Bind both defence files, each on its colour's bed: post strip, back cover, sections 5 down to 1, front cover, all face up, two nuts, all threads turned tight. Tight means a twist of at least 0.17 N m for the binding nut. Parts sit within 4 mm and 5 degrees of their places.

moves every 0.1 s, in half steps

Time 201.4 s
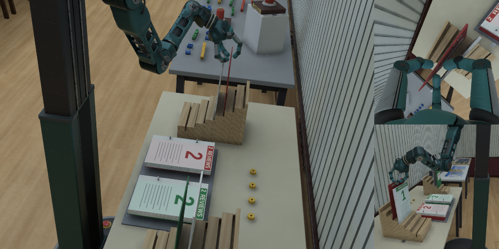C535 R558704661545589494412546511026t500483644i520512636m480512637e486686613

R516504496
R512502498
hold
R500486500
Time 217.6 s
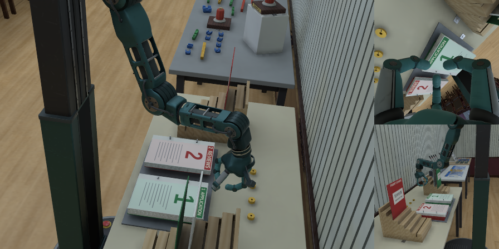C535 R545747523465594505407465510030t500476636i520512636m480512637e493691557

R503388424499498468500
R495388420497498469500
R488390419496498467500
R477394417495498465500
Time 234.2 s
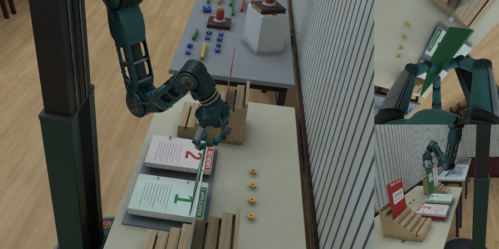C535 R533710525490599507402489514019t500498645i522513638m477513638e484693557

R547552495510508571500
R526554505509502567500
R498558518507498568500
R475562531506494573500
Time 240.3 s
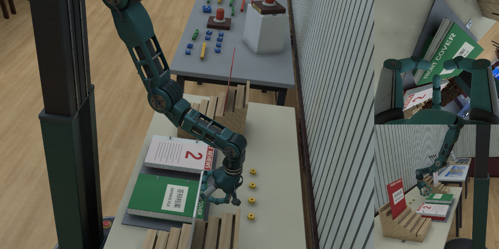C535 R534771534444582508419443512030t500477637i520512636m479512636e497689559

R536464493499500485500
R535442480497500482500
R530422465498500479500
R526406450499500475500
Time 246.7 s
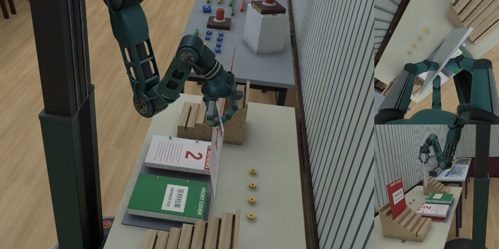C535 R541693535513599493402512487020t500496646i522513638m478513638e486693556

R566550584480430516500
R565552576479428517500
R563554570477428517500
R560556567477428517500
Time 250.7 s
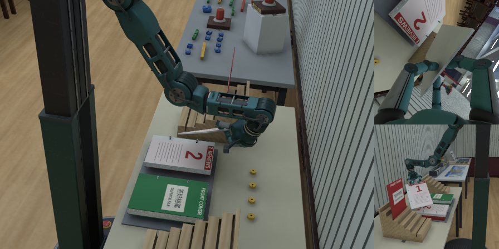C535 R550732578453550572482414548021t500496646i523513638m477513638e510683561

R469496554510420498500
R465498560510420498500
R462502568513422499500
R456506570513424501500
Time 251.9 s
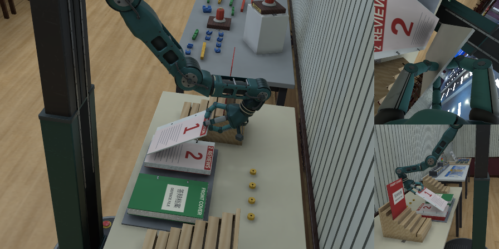C535 R534740598412545513455411507021t500497646i523513638m477513638e514681583

hold
R500498500
R502500499
R502512499499498503500
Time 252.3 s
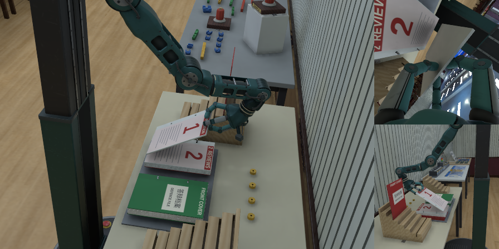C535 R534741598411545513456411506021t500497646i523513638m477513638e514681583

R499522498499496503500
R499528498499496503500
R499528498498496501500
R500524500498498494500
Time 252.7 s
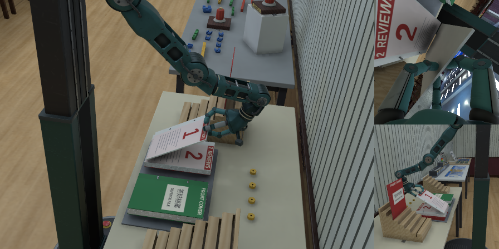C535 R534747598411544510456410506021t500497646i523513638m477513638e518678584

R502522499499498487500
R504520499498500479500
R506520500498500473500
R506520500498500471500
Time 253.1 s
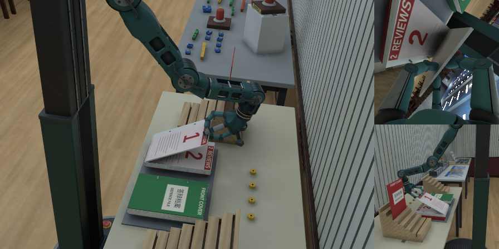C535 R535751598419558509442418507021t500496646i523513638m477513638e511683583

R506520498498500471500
R507530497497500475500
R510542498497500482500
R511546500499500485500
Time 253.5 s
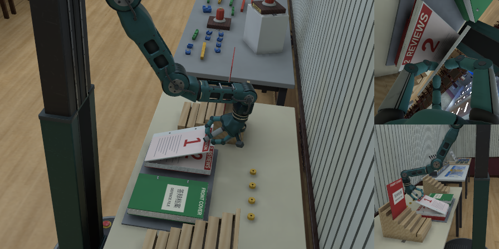C535 R537759597429570508430429508021t500496647i523513637m477513637e504688583

R510544498499500485500
R508538499499500487500
R506528500500500489500
R504522500499500492500
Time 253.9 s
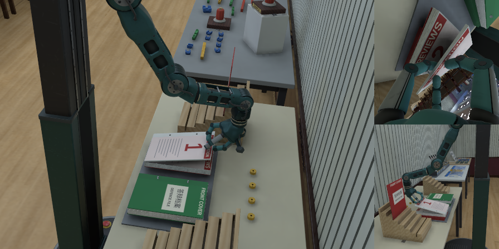C535 R539766597435576507425434508021t500496647i523513637m477513637e503688583

R504522499499500492500
R504520499499500492500
R502518499500500494500
R500516500500500494500
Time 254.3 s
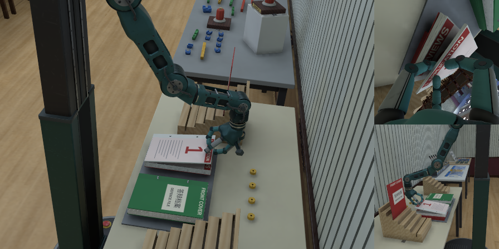C535 R540770597438578507422438509021t500496648i523513636m477513636e502688583

R500516500500500494500
R500510500
hold
R500500500499500498500
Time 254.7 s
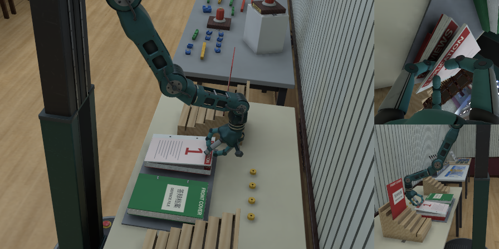C535 R540772597440579507421439509021t500495648i523513636m478513636e502689583

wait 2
Rt500515488i498499500m503499500
Rt500505496i499499500m501499500
Rt500499500i501500500m499500500
Rt500499500i501501500m499501500
Rt500498499i502501500m498501500
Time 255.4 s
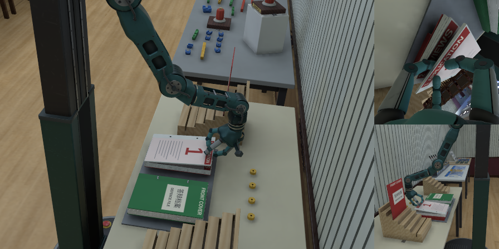C535 R540772597440580507421440509023t500493648i523513636m477513636e501689583

Rt500498499i503502500m497502500
Rt500492496i505503502m495503502
Rt500484492i507504505m494504505
Rt500484488i504502503m496502503
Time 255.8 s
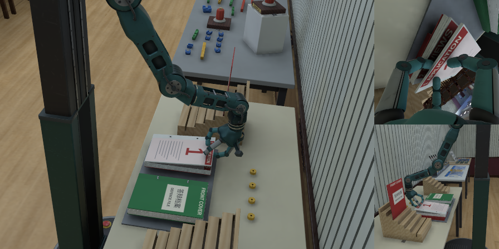C535 R540772597440580507421440509039t500482643i529517639m472516639e501689583

Rt500482488i501500499m499501499
Rt500490489i498499497m502499497
Rt500495493i497498498m503498498
Rt500505501i497498499m504498499
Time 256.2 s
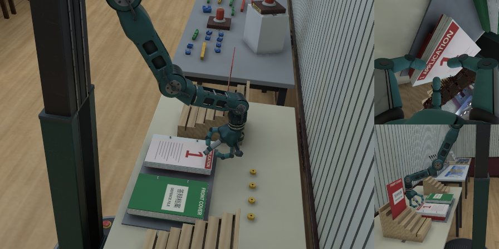C535 R540772597440580507421440509045t500469631i527516637m473515637e501689583

Rt500507505i496498500m504498500
Ri496498500m504498500
Ri495497500m504498500
Rm504498500
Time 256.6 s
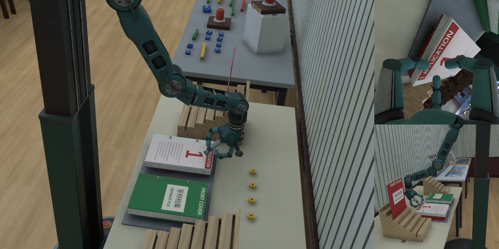C535 R540772597440580507421440509034t500476636i522513637m478513637e501689583

Rt500501501
hold
R508500499499500498500
R523498498499500492500
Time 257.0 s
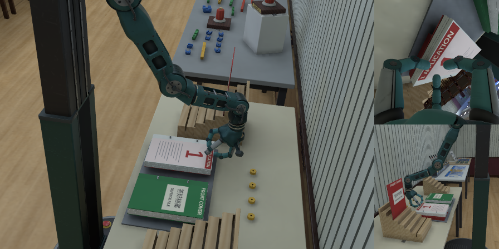C535 R541772597441580506420441509030t500477637i521512637m480512637e501689583

R535486495499500487500
R537470497499500485500
R540450504497500486500
R542432516496500484500
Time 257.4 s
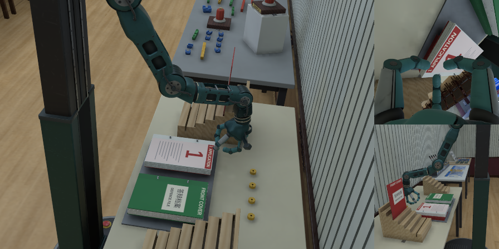C535 R550765597450586505414450510030t500477637i521512637m480512637e501689583

R547416527497502480500
R549406539495504476500
R548400548495504476500
R546396553495504476500
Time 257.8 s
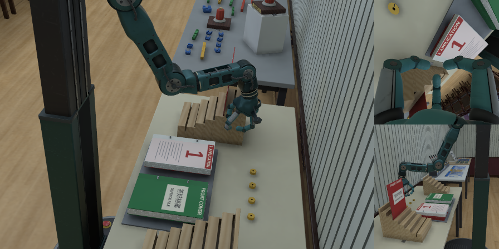C535 R560745605466594503407466513030t500477637i521512637m480512637e500689586

R541396557494504474500
R539396562494504474500
R532400567496504474500
R527398571496504472500
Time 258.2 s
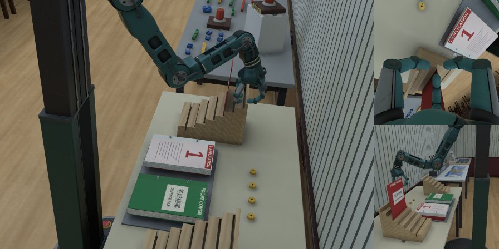C535 R568723619485599501403485517030t500477637i521512637m480512637e503686593

R517400573495502470500
R508402578494502468500
R497408582495500465500
R488410586495498465500
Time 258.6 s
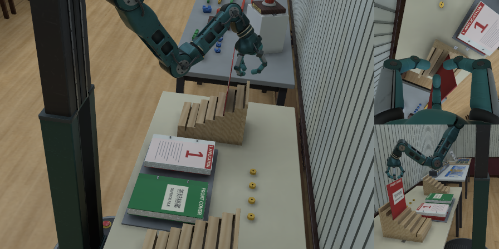C535 R570703635510599497402510518030t500477637i521512637m480512637e504682604

R475420591495496464500
R462430596493496460500
R454456592493494460500
R454482586495494464500
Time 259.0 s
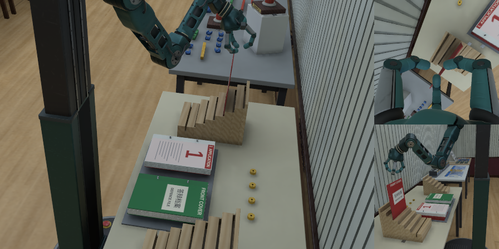C535 R563690655537592494409538514030t500477637i521512637m480512637e495681616

R465514560496496474500
R483538528499498487500
R497538503
R501520497
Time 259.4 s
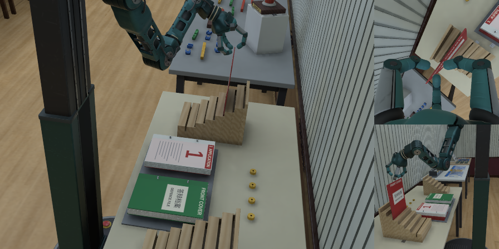C535 R560696660546589493412546512030t500477637i521512637m480512637e488683616

hold
hold
R498500501
hold
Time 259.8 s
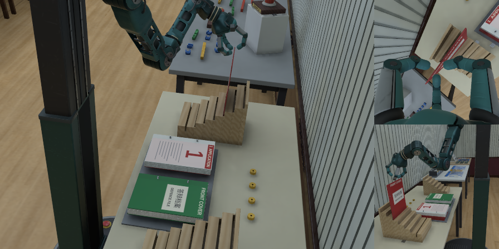C535 R560696661545589494412546512030t500477637i521512637m480512637e488683616

R499504498
R501518497
R499532498500498500500
R497542499
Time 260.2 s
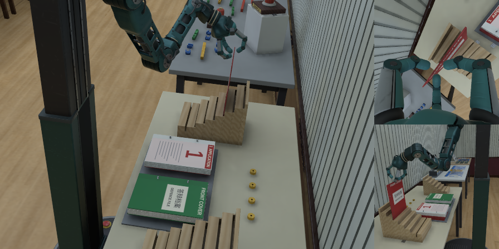C535 R560701660545589494412546512030t500477637i521512637m480512637e487684615

R496542501
R498530501
R500520500
hold
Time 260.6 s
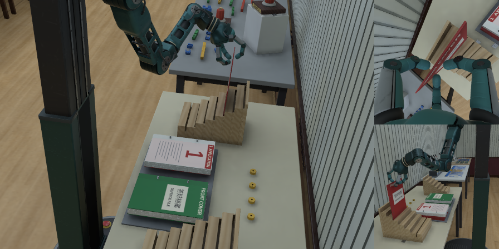C535 R559707660545589494412546512030t500477637i521512637m480512637e486686613

hold
hold
Rt500508504
Rt500508508
Rt500509507
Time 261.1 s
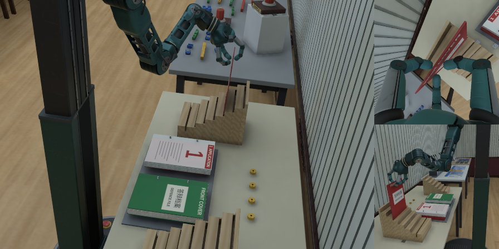C535 R559707660545589494412546512026t500483642i521512637m480512637e486686612

Rt500512503
Rt500515499
Rt500516497
Rt500514496
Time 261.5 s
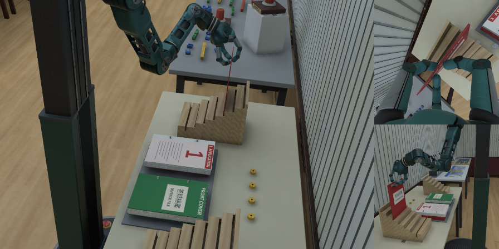C535 R559706660545589494412546512019t500495645i521512637m479512637e486686612

Rt500521487
Rt500521485i499499500
hold
Rm502499499
Ri497499499
R500500500
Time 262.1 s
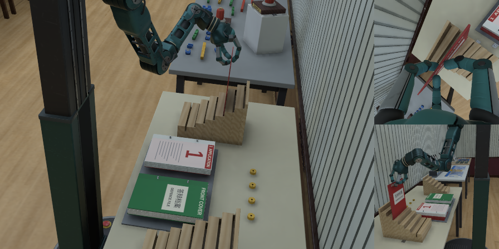C535 R559706660545589494412546512019t500497646i522513637m478512637e486686613

R504480499
R508454499
R512428498501500504500
R511416489501502515500
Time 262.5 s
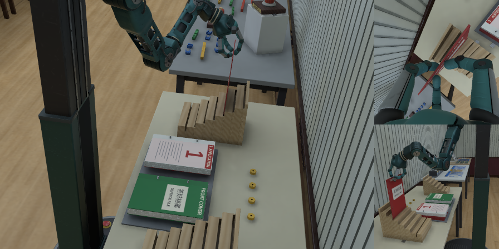C535 R561696660543590494411543512019t500498646i522513637m478513636e488684615

R507416467505502535500
R503428447507500557500
R511458440507490570500
R519492443507480574500
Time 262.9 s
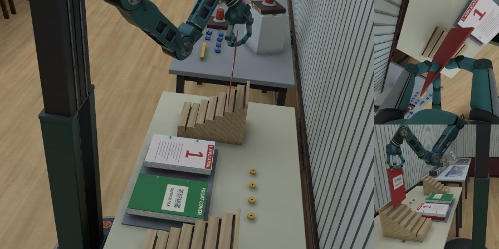C535 R561684650503600499401504509019t500498646i522513637m478513637e505673619

R522534447506476577500
R518566446506476577500
R501588435508484572500
R483594423508492566500
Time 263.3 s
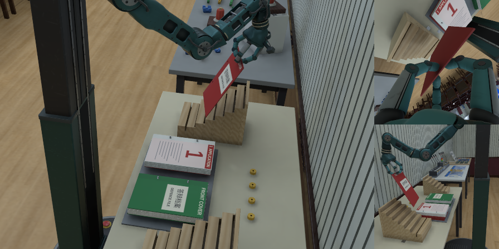C535 R562698637451587500413451495019t500498646i522513637m478513637e521666609

R465592413507500557500
R454588406504506550500
R445582405502510544500
R440578405500512540500
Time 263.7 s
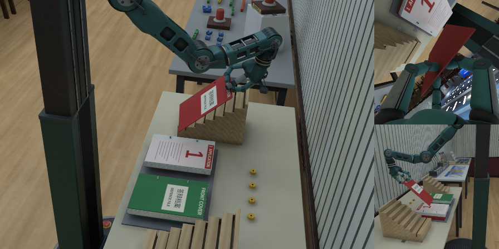C535 R551716618424564506436424496019t500498645i522513637m478513637e522672595

R435572407497512537500
R430568411495512532500
R433560425494512524500
R443552440494510517500
